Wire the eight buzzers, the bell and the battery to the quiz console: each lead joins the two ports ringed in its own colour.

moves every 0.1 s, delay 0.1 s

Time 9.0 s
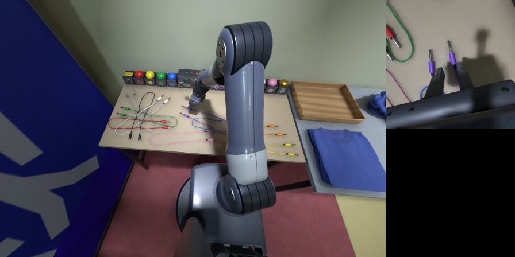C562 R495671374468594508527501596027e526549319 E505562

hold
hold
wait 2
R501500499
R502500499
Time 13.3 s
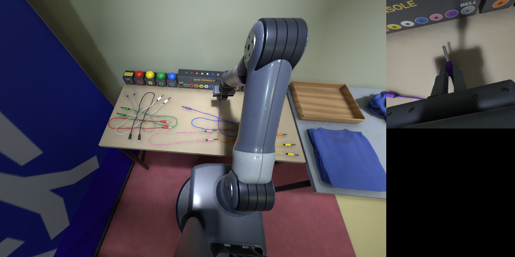C562 R542670389499594534600501502012e542547319 E505562

R504511513501504499500
R501505505
hold
hold
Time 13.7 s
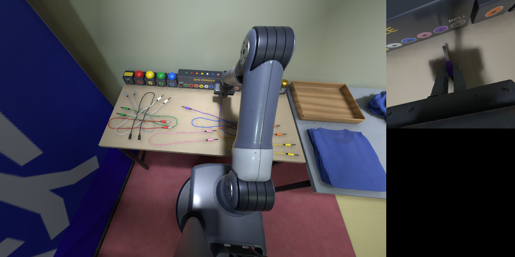C562 R545675395502594534600500493012e542553324 E505562

hold
R500500499
hold
R499500499
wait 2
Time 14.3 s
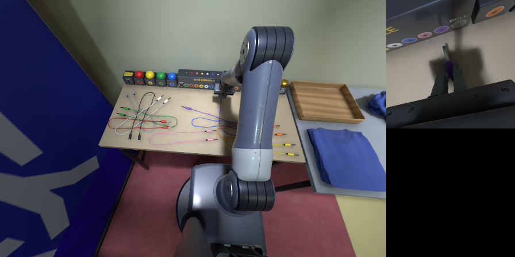C562 R544675395502594534600500493012e542553324 E505562

hold
R503501505500501501500
R505502510
R504502513500501500500
R502501513
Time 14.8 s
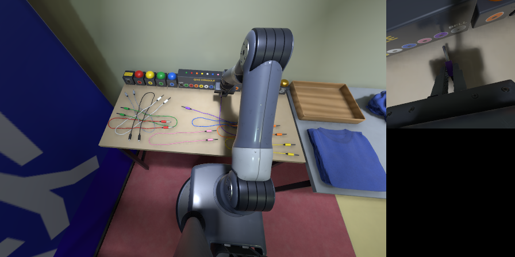C562 R546675398502594534600501492012e543554326 E505562

R501500512
R502500510
R502500510501500500500
R501501512
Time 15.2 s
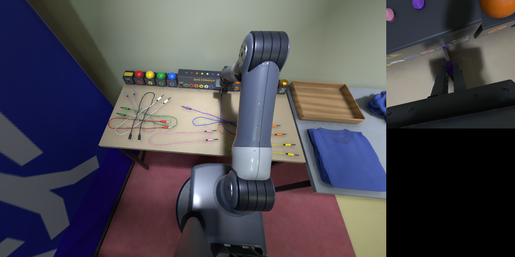C562 R546675404502594534600501492012e543557328 E505562

R501500513502500500500
R501499513
R501499513502500500500
R501499514
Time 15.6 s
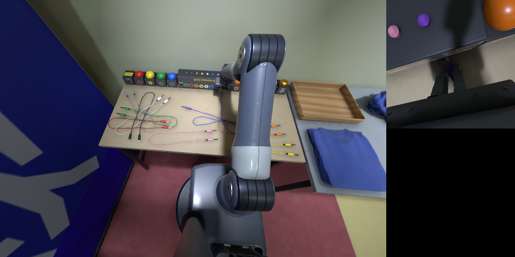C562 R546675408502594534600501492012e543560330 E505562

R501499514
R501499512
hold
R501499510
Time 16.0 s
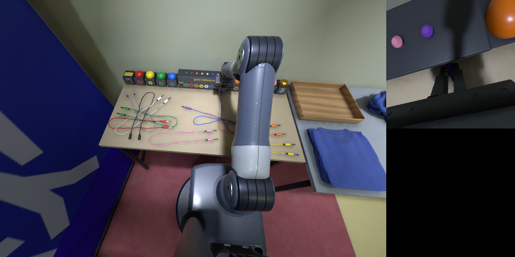C562 R547675411502594533600500492012e543561332 E505562

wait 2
R500499505502500500500
R500499501500500500510
R500499500500500500509
R500500499
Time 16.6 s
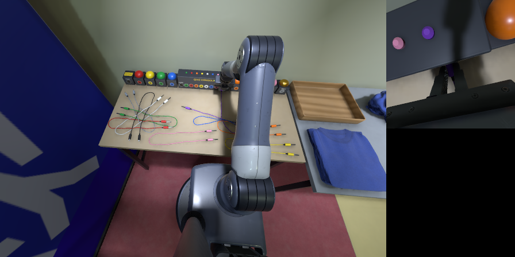C562 R547675411502594533600500492019e543561331 E505562

hold
hold
hold
hold
R500493496
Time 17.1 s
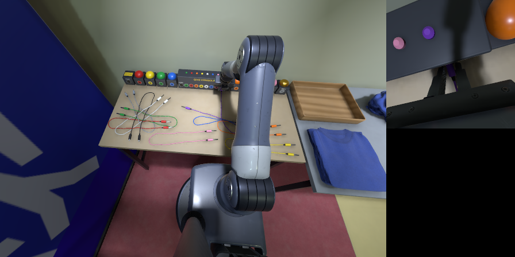C562 R547675410502594533600500492021e543561331 E505562

R498485492500498500500
R491476485500491500500
R482473478500483500503
R469479474500473500500
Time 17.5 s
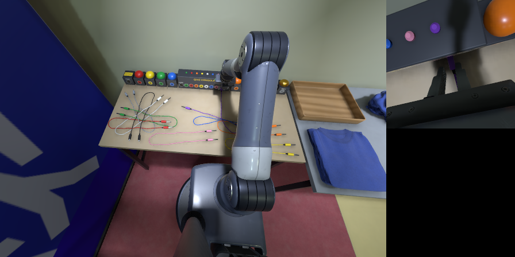C563 R545669407501594533600500497021e543556327 E505562

R458489472500465500504
R452496471500461500500
R450500470500460500500
R448506469500460501500
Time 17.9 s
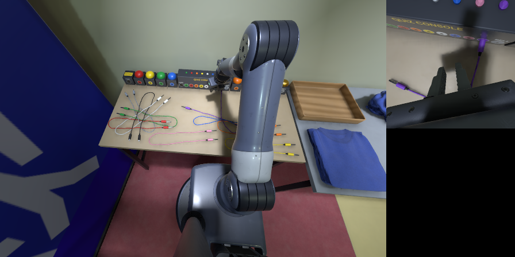C562 R528663396485594530590500544021e539547319 E505562

R449511469500462501500
R451515470500464500500
R454517471500467500500
R466514478500475501500
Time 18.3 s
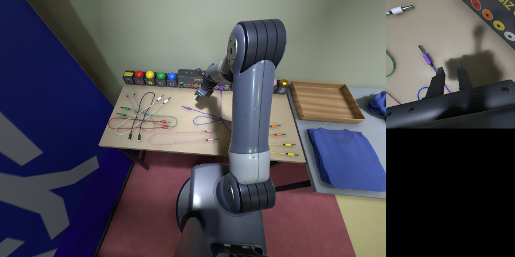C562 R506666382471594517552500585025e531547318 E505562

R479509486500484501500
R490505493500492501500
hold
R501500500500500500500
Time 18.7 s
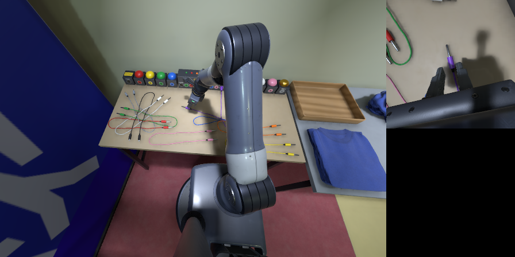C562 R495671376467594509527501596025e526550320 E505562

R501500500
hold
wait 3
R502501499
hold
